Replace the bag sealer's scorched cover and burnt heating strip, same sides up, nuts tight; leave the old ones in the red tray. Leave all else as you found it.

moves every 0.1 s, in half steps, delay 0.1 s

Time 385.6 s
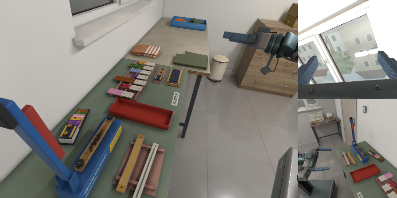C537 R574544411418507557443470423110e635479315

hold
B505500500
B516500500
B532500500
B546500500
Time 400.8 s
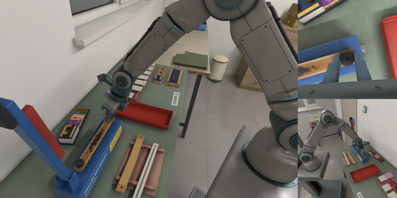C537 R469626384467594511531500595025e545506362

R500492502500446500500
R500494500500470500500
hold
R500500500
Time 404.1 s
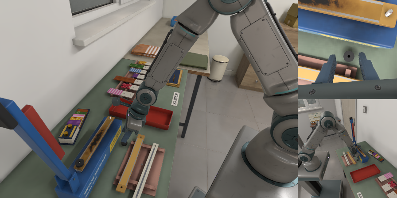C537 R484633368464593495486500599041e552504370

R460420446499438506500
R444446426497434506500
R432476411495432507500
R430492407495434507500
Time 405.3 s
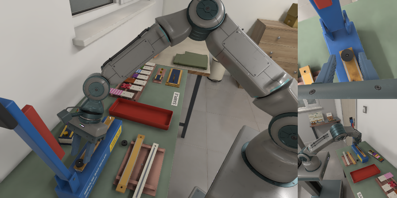C537 R455621329478589461412499548041e539525381

hold
hold
R500510498500500500493
R500522498
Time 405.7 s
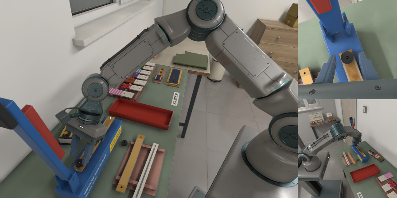C537 R455621329478589461412499548035e539525381

R502526500
R502520500500498500494
R508512495
R511506489
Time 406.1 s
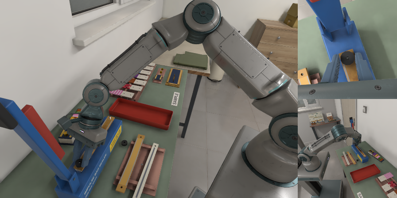C537 R456626329478589460412499548029e538527382

R495502474
R480502462
R477502474
R487502505
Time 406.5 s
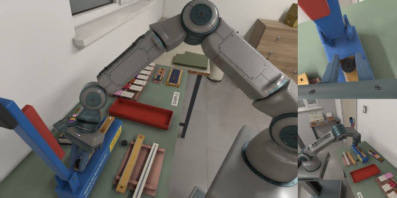C537 R453626324478589461412499548028e535528378

R509498543
R526498560
R532498555500502500500
R527498531
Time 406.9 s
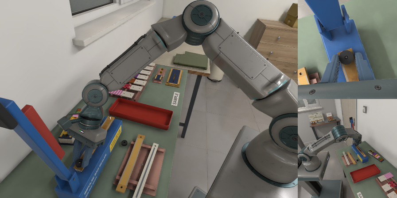C537 R457626332478589460412500548028e539528384

R511498489
R493500454
R474500442
R468500445
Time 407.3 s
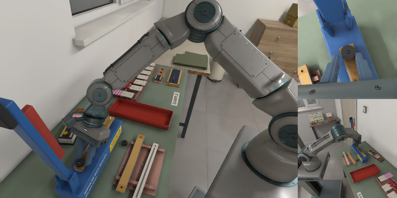C537 R455626328477589461413499549029e537527381

R477500472
R489500509
R509500545
R526500560
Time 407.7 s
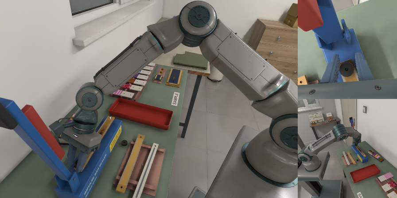C537 R454626326479589460412501548029e536529380

R530500555
R527500529
R511500487
R493498454
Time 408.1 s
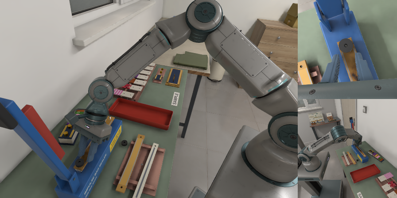C537 R458626333478589460412500548028e540527384

R474500442
R468500445
R477500474
R489500511
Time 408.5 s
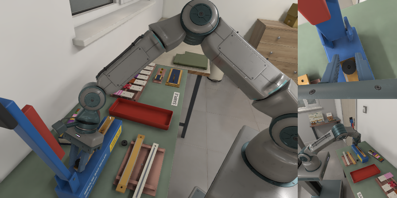C537 R453626324478589461412500548028e535528378

R509498545
R526498560e533500545
R530498553500500502500
R525498529
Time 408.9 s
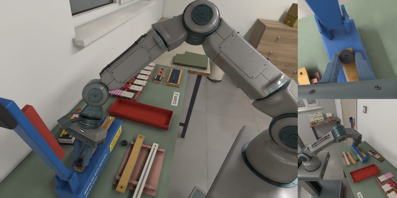C537 R457626333478589460412500548028e539528385

R511498487
R493500454
R474500442
R468502443
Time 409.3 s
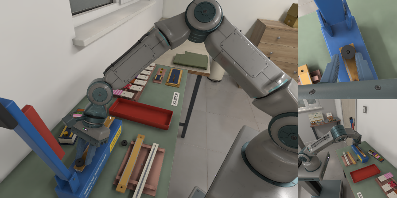C537 R455625328477589460413499549029e538527381

R477502472
R489500511
R509498547
R526498560
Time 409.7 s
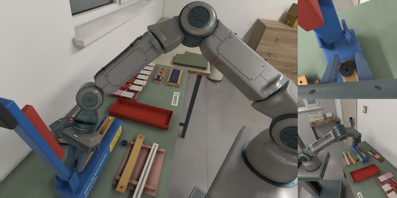C537 R454626326479589460412500547029e536529380

R530498553
R525498529
R511500487
R493500454
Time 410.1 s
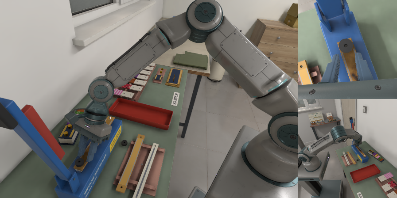C537 R458625333478589460412500548028e540527385

R474500442
R468500445
R477500474
R489500511
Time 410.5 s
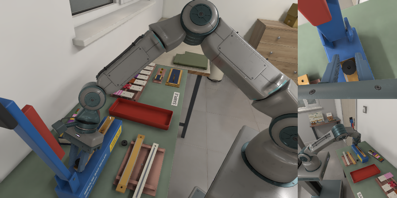C537 R453625323478589460412500548028e535528378

R509500547
R526498560
R530498553
R525498529
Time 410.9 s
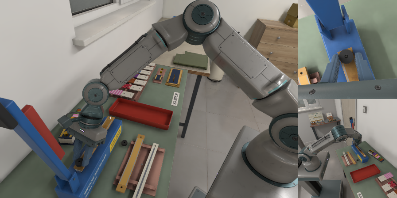C537 R457625333478589460412500548028e539528384

R511500487
R496500458
R484500465
R486502485
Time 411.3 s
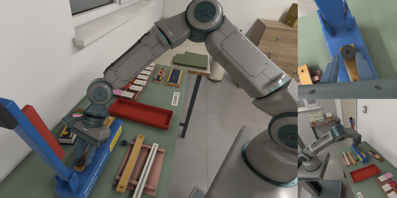C537 R456625329477589460412499548029e538526382

hold
R498500502
hold
hold
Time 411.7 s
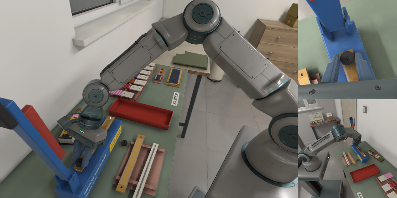C537 R455625329478589460412500548028e538527382

R508498497
R511498491
R495498474
R480498460
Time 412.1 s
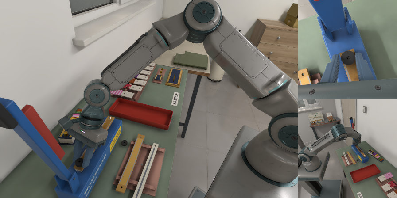C537 R455625328477589460412499548029e537527380

R478500478
R489500513
R509500545
R526500558
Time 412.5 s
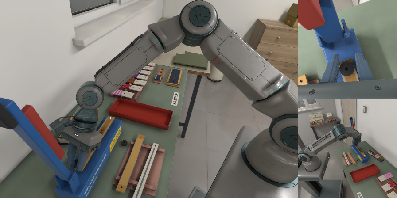C537 R454625327479589460412500547029e536528380

R530500551
R525500527
R510500483
R495500456
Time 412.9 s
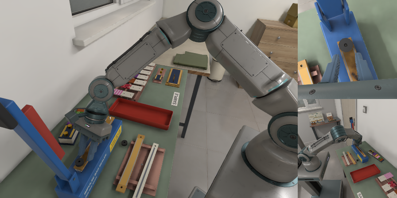C537 R458625333478589460412500548028e540526384

R484500465
R488502485
R494500499
R498500502500500500472
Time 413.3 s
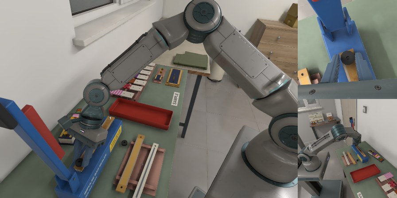C537 R456625329478589460412500548028e538527381

hold
hold
hold
hold
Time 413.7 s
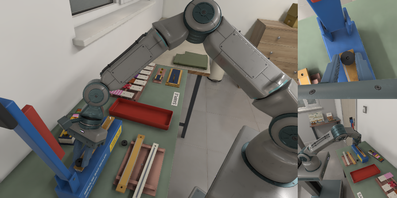C537 R455625329477589460412499548025e538527381

hold
R500500500500494500500
R500500500500462498500
R500498500500430498500
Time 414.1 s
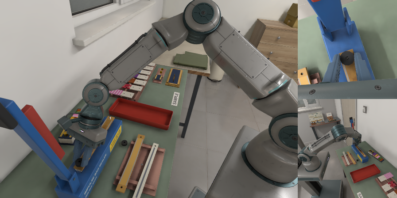C537 R455625329482589459408500539025e537530383

R500496500500428500500
R500494500500446500500
R502494500500472500500e488528503
R500498500500490500500
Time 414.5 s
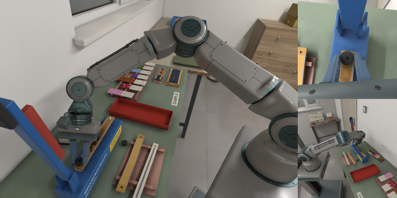C537 R455624329500589455400500500025e532540385

hold
hold
R510484503500512500500
R521470508500526500500
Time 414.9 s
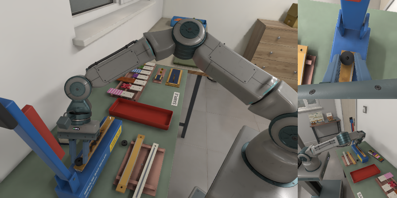C537 R455623329498589455400499502025e533539386

R542472516500546500500
R555486522500562500500
R559496524498570500500
R557498524498572500500
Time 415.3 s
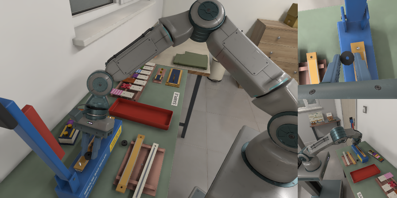C537 R466620333481589459409499541025e546522387

R555502524500572500500
R551508523500570500500
R542526520500570500500
R530544517500572498500
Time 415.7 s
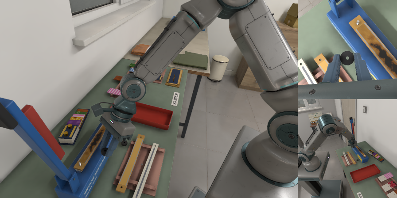C537 R476622338463589473441500581025e554505374

R515556512500570498500
R505560508500566500500
R499566508502562502500
R499574506502558500500e431534397
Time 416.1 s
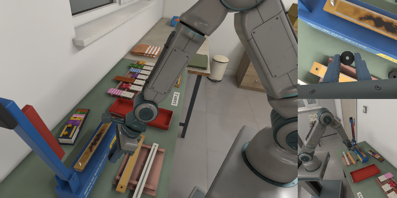C537 R479635340455589493486501599025e543504350

R498572504502538500500e439544438
R500566504
R500548502500502500500
R500532500
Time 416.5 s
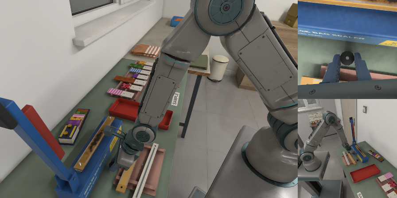C537 R478648341454589501503500600025e533512343

R500516498
R500508498500500500513
hold
hold
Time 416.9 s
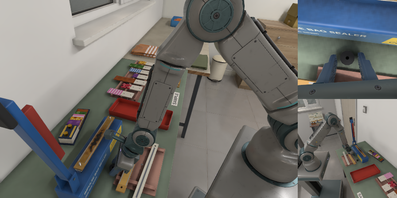C537 R478650341454589501503500600038e531514343

hold
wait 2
R500478500
R502452500500498500512
R502428500500484498500
